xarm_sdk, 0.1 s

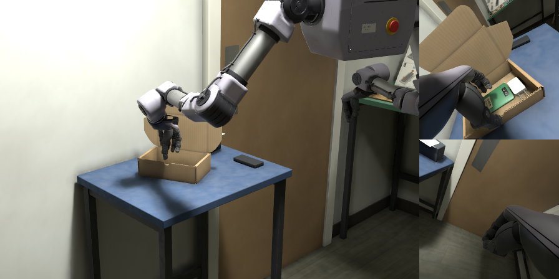R 313 -290 139, 2 -6 -100, 100 4 1, 0, tips 14 39 124, 21 48 125, 5 49 125, -11 51 122, -29 52 109. L 415 414 94, 0 0 -100, -64 77 0, 61, tips 15 -9 124, 24 -85 126, 5 -85 126, -14 -85 122, -36 -85 109. Base. Camera -1322 1207 796, 83 -45 -33, -48 -88 0
right.set_servo_cartesian([313.1, -290.1, 138.9, 179.2, 3.4, 92.1])
right.set_gripper_position(0)
right.move_thumb(13.7, 38.8, 123.7)
right.move_index(20.5, 48.4, 124.9)
right.move_middle(5.0, 49.2, 124.9)
right.move_ring(-11.1, 50.6, 121.8)
right.move_little(-29.2, 52.3, 109.4)
left.set_servo_cartesian([414.6, 413.8, 94.1, 180.0, 0.0, -140.2])
left.set_gripper_position(541)
left.move_thumb(15.0, -8.6, 124.2)
left.move_index(23.9, -84.5, 125.6)
left.move_middle(5.0, -84.9, 125.8)
left.move_ring(-14.2, -84.8, 121.8)
left.move_little(-36.1, -85.3, 109.4)
base.move(0.0, 0.0, 0.0)

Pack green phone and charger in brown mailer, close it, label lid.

right.set_servo_cartesian([313.1, -290.2, 138.9, 179.3, 3.4, 92.2])
right.move_thumb(14.2, 42.0, 122.4)
right.move_index(20.5, 50.5, 124.9)
right.move_middle(5.0, 48.9, 124.8)
right.move_ring(-11.5, 50.5, 121.8)
right.move_little(-29.3, 52.8, 109.4)
left.set_servo_cartesian([428.5, 454.1, 86.2, 179.9, 0.1, -139.6])
left.set_gripper_position(545)
left.move_thumb(15.1, -8.0, 124.3)
left.move_index(23.9, -84.7, 125.6)
left.move_middle(5.0, -85.1, 125.8)
left.move_ring(-14.1, -85.0, 121.8)
left.move_little(-35.9, -84.8, 109.5)
base.move(-0.2, 0.1, 0.0)
